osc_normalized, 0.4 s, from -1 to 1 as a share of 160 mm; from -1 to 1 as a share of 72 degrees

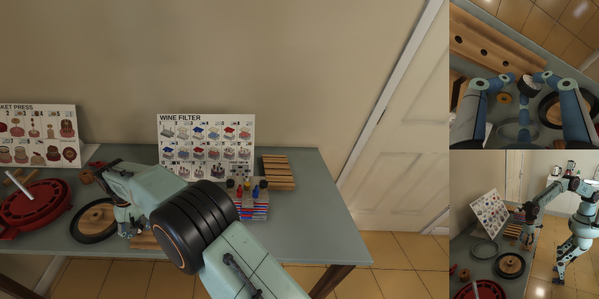R 427 511 913, 0 0 -100, 1 100 0, 36, tips 0 -26 147, 22 13 146, -22 13 146. Base. Head 1 40. Camera 56 212 1567, 77 2 -64, 3 -100 0

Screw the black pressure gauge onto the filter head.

[0.000, 0.001, -0.014, 0.000, 0.000, 0.000, 0.58, 0.000, 0.030, 0.000, -0.029, -0.012, 0.000, 0.019, -0.013, 0.000, 0.000, 0.000, 0.000, 0.000, 0.000]
